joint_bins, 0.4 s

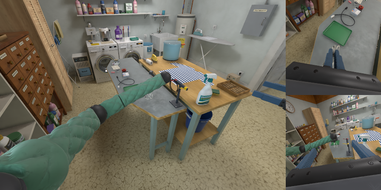R joints 17 35 12 131 -92 63 -17, 656 -288 1251, 58 81 -7, 81 -59 -2, 110. L joints 57 22 -54 78 6 -109 -89, 981 250 965, 34 66 -67, 89 -46 0, 7. Torso joints 734. Camera 147 24 1509, 77 25 -59, 31 -95 0

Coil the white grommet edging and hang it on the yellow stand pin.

128 128 128 128 128 128 128 255 130 128 124 164 136 116 112 0 128
